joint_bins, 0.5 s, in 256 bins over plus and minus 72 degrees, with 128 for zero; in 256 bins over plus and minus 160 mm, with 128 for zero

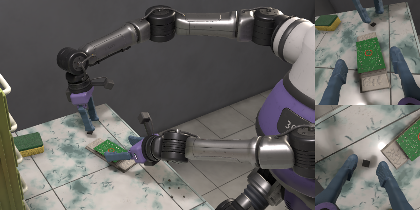R joints 85 45 -92 53 -80 91 -131, 579 -424 44, -16 15 -98, 66 75 0, 38. L joints 83 -12 -113 51 -36 14 -51, 569 -259 50, 23 -83 -50, -96 -27 0, 82. Torso joints 134. Camera 1035 513 803, -50 -66 -55, -82 57 5

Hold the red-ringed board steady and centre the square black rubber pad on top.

124 125 124 123 130 122 125 88 127 128 128 127 128 129 127 208 129
